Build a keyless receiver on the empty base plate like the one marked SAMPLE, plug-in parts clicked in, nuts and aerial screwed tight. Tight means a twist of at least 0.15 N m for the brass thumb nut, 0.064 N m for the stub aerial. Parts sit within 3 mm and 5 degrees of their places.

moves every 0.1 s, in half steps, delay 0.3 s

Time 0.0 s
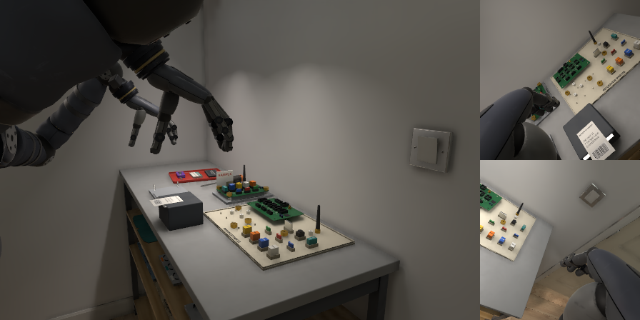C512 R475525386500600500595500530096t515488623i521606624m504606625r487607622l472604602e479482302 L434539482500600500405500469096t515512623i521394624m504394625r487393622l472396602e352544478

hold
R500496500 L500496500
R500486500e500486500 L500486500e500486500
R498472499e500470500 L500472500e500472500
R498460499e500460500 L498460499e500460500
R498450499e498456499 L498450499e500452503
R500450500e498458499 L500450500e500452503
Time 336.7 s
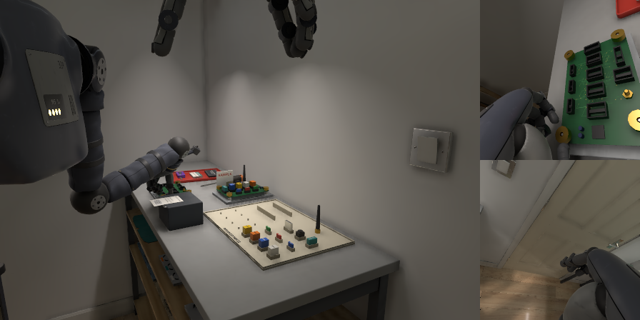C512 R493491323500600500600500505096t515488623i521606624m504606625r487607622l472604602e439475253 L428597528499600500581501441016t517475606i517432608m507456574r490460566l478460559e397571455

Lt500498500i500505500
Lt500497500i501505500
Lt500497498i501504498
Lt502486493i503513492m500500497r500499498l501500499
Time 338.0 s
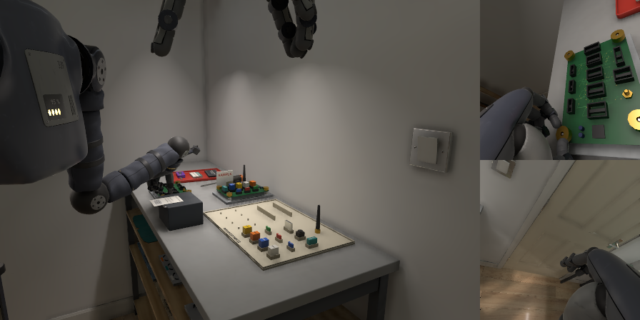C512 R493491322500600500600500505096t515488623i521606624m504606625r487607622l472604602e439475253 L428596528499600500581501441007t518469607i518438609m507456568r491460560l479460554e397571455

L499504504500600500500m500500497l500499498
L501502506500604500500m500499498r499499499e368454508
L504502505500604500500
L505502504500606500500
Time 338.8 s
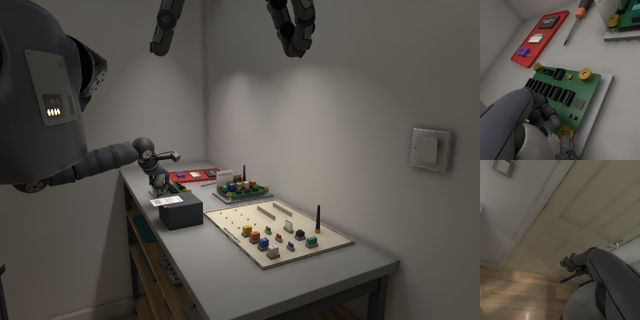C512 R493491323500600500600500505096t515488623i521606624m504606625r487607622l472604602e439475253 L427596529499600500465499406006t524468607i518439609m507455563r490458557l478458551e352551461

hold
L505502496502502501500
hold
hold
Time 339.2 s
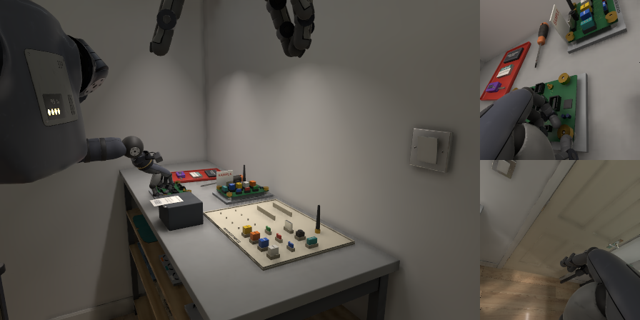C512 R493491323500600500600500505096t515488623i521606624m504606625r487607622l472604602e439475253 L428596529500600500442500418006t524468607i518439609m507455563r490458556l478458551e346542467

Lt498481487i505521485r500499500
L504500498t498493496i502508496r500499500
L504494498t500501500i500499500r500501500
L505484496r500501500
L509470502500492500500t500502500i499498500
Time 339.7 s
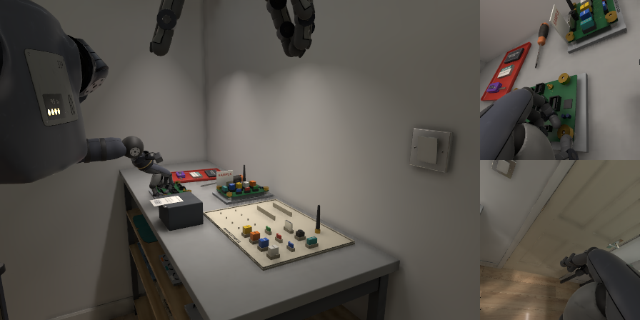C512 R493491323500600500600500505096t515488623i521606624m504606625r487607622l472604602e439475253 L428596529500600500442500418006t525468607i518439609m507455563r490457556l478458551e346542467

L514464508500478500500t498506501i499493500m500501503r500501502l500501501
L530470517500460500500t496508500i499491499m500501506r500503503l501502505e549544515
L541482526500444500500t494507500m500500506r500501506l500501504e580562520
L547490531500436500500t496503498i500497499m500500506l501502504e600566523
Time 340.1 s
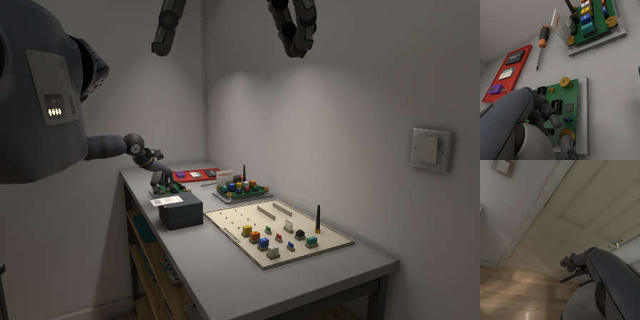C512 R493491323500600500600500505096t515488623i521606624m504606625r487607622l472604602e439475253 L429593529500600500444500417008t524469607i518438609m507455563r490458556l478458551e346542467

L547494531499434502500t497501499m500500505r500500503l501501504e611558526
L545500529499434502500r500500502l501501504e615546527
L545506527502436501500m500500502r500500502
L540512523502446501500t499500500r500500502
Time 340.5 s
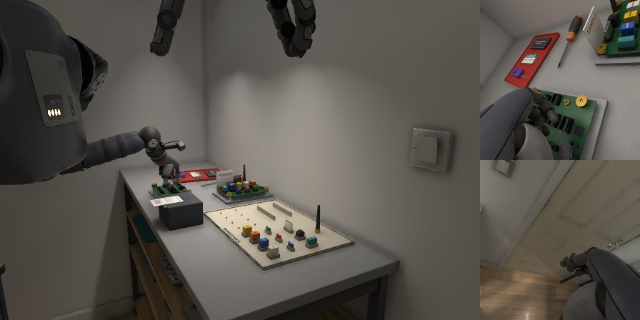C512 R493491323500600500600500505096t515488623i521606624m504606625r487607622l472604602e439475253 L438588535500600500485500401019t518477607i517429608m507456571r490460562l479461556e368557473

L531518519500458500500r500500502
L516512509500476500500
L503504502
hold
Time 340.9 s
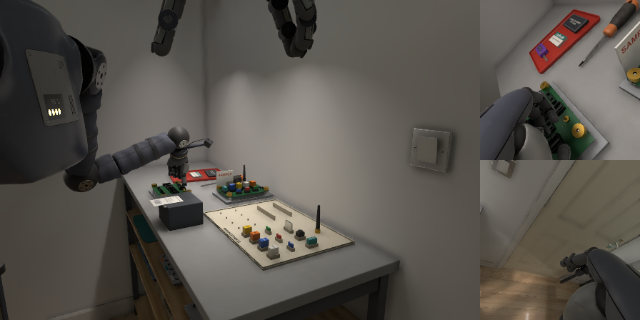C512 R493491323500600500600500505096t515488623i521606624m504606625r487607622l472604602e439475253 L446589540500600500526500403019t517477607i517429608m507456573r490460564l479461559e385563476

hold
L500514500
L500530500
L500528500
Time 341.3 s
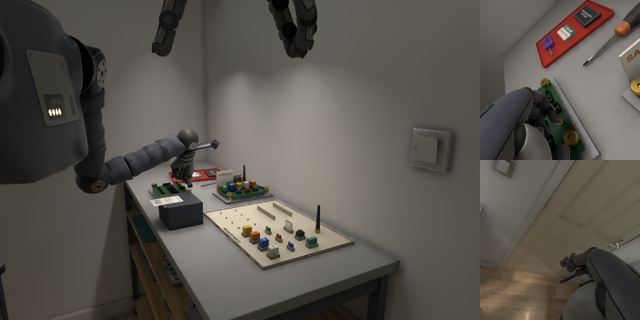C512 R493491323500600500600500505096t515488623i521606624m504606625r487607622l472604602e439475253 L448591542500600500536500407019t517477607i517429608m507456574r490460565l479461559e391564476

L500518500
L500510500
hold
hold
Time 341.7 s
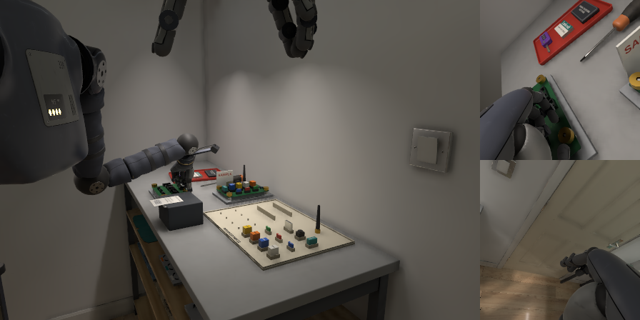C512 R493491323500600500600500505096t515488623i521606624m504606625r487607622l472604602e439475253 L448596542500600500536500407019t517477606i517429608m507456574r490460565l479461559e390564475

Lt500496500i500504500
Lt500495500i500505500
hold
Lt501497500i501505500
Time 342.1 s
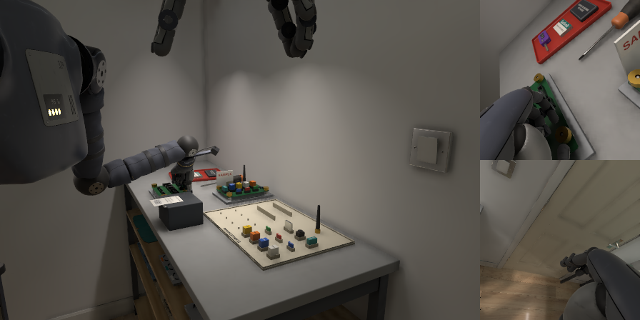C512 R493491323500600500600500505096t515488623i521606624m504606625r487607622l472604602e439475253 L448597542500600500536500407018t517476607i517430608m507456574r490460565l479461559e390564474

Li501505500
Lt500498500i500505500
Lt500498500i500505500
Lt500502500i501505500
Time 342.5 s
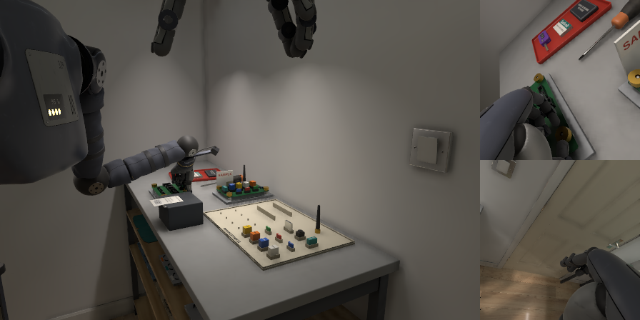C512 R493491323500600500600500505096t515488623i521606624m504606625r487607622l472604602e439475253 L448597542500600500536500407010t518471607i518437608m507456574r490460565l479461559e390564474

L498500499t500497498i501504498
Lm500500499r500500499l500499499
Lt500495498i500504498
Lt500495498m500500498r500499498l500499498
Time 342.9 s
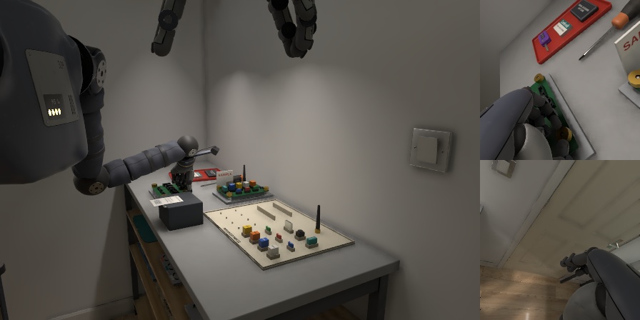C512 R493491323500600500600500505096t515488623i521606624m504606625r487607622l472604602e439475253 L448596542500600500536500407008t518472607i518440608m507456574r490460565l479461559e390564474

Li501507497m500500498r500499498
Lt500495497m500500497r500499498l500500498
Lt501494497i502508496
Li502509496r500500499
Lt501493496
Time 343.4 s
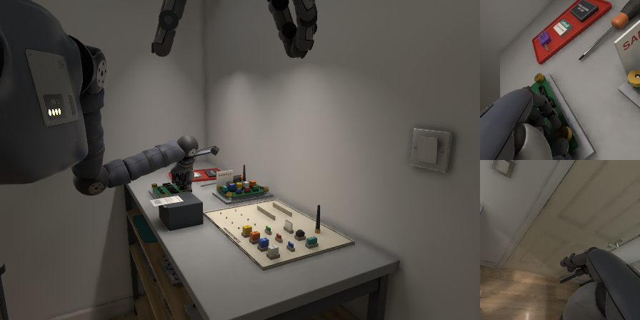C512 R493491323500600500600500505096t515488623i521606624m504606625r487607622l472604602e439475253 L448596541500600500536500407007t518470607i518439608m507456570r490459563l479460556e390564474

Lt500492496i501510495
Lm500500499r500500499
Lt501491495i502511494l500500499
Lt501490495i502512494
hold
Lt501489494i503513493
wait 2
L502502501t501487493i501515492m500500499r499499499
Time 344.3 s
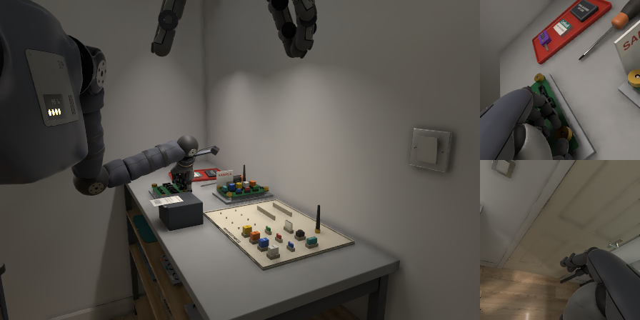C512 R493491323500600500600500505096t515488623i521606624m504606625r487607622l472604602e439475253 L448596541500600500536500407007t518469607i518439608m507456569r490459561l478460555e390564474

hold
Lt502486492i503515491l501499499
hold
Lt502485491i503517490m500500499r500500499
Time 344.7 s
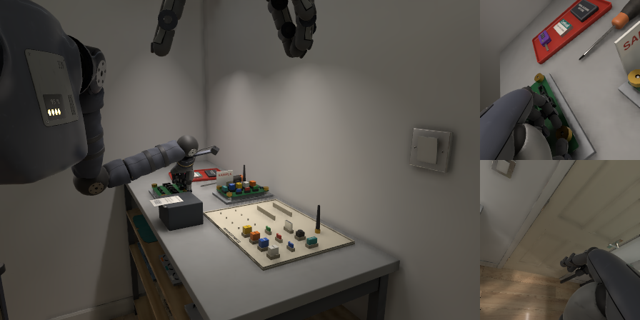C512 R493491323500600500600500505096t515488623i521606624m504606625r487607622l472604602e439475253 L448596542500600500536500407007t517469607i518439608m507456568r490458561l478460555e390564474

hold
Lt502484491i503518489r500500499l500500499
hold
Lt503483490i501518488m500500499r500500499
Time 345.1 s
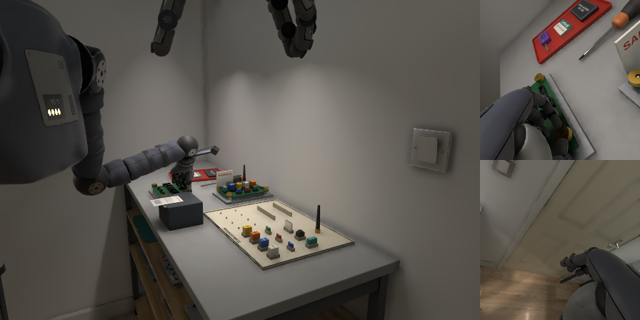C512 R493491323500600500600500505096t515488623i521606624m504606625r487607622l472604602e439475253 L448596541500600500536500407006t517469607i521439609m507456567r490458560l479459554e390564474

hold
Lt504481489i505520487
hold
hold
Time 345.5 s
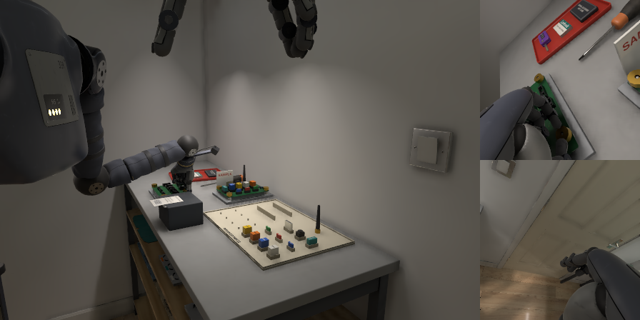C512 R493491323500600500600500505096t515488623i521606624m504606625r487607622l472604602e439475253 L448596542500600500535500406007t516469607i518439609m507456566r490458559l478460553e390564474

Lt504479488i505521486m500499499r500499499l500499499
hold
Lt504478487i505522485
hold
Lt504477486i505523484m500500499r500500499
hold
Lt504476485i505523483l501500499
hold
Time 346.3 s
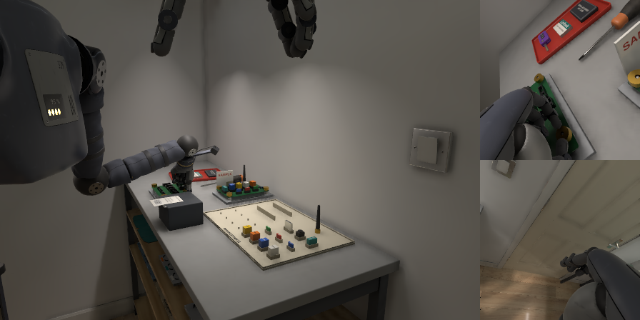C512 R493491323500600500600500505096t515488623i521606624m504606625r487607622l472604602e439475253 L448596542500600500535500406007t517469607i518439609m507455565r490457558l478459552e390564474

Lt504475484i505524482m500500499r500500499l500500499
hold
L500502500500506503500t504474483i505525481r500499499
L499502502500540503500e450484513
L500502503500578500500
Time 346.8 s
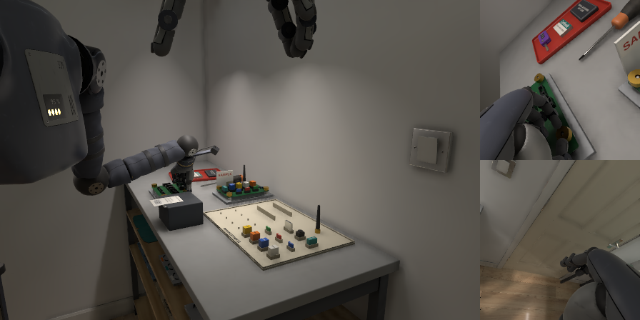C512 R493491323500600500600500505096t515488623i521606624m504606625r487607622l472604602e439475253 L448596541500600500536500407007t517469607i518439609m507455564r490458557l478459551e390564474

L499502504498594499500
L500502503498598499500e403438535
L500502503500598500500
L502502501501598498500
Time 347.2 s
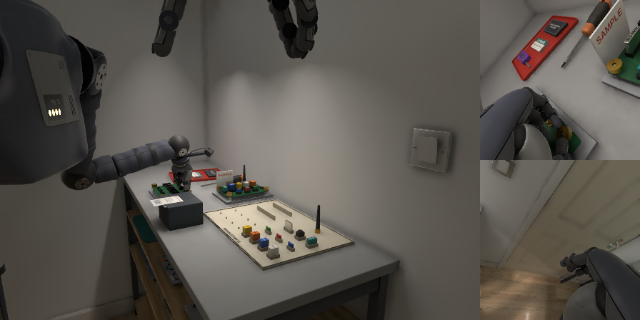C512 R493491322500600500600500505096t515488623i521606624m504606625r487607622l472604602e439475253 L448596542499600500498500400007t517469607i518439609m507455563r490457556l478459551e380561477

L503502500501594498500
L502502497500590500500
L502504497500586500500
L502504494498578499500
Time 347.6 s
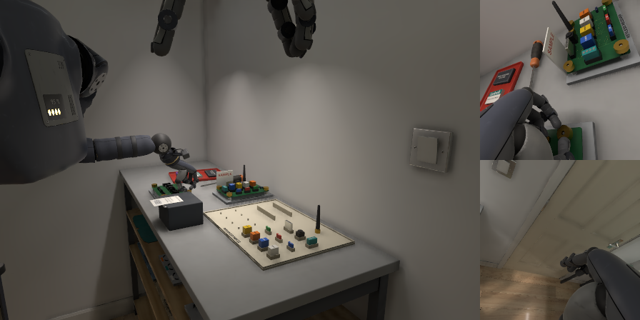C512 R493491323500600500600500505096t515488623i521606624m504606625r487607622l472604602e439475253 L448596543499600500432500427007t521469607i518439609m507455563r490457556l478459551e362545486

L500504493500568500500
L502502491500542500500
hold
hold
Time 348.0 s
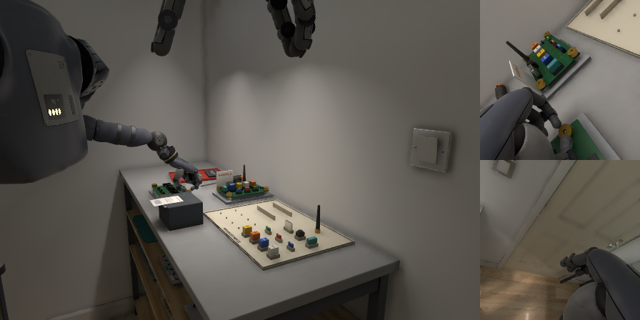C512 R493491323500600500600500505096t515488623i521606624m504606625r487607622l472604602e439475253 L449596544500600500401500483006t524468607i518439609m507455563r490457556l478459551e360524503

L500498497500500500500t496476483i506526480m500500499
hold
hold
hold
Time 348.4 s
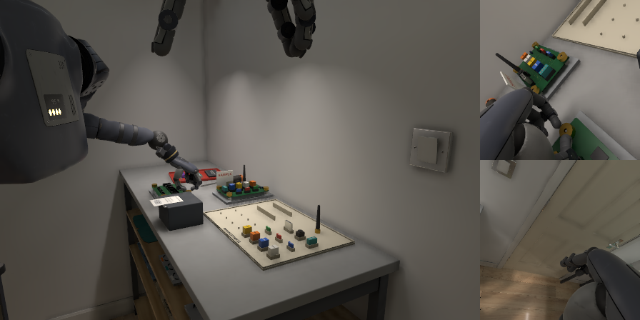C512 R493491323500600500600500505096t515488623i521606624m504606625r487607622l472604602e439475253 L449596544500600500401500488005t524468607i518439609m507455563r490457556l478459551e361524503

Lt495476482i506526479
L500500500500500500500
hold
hold
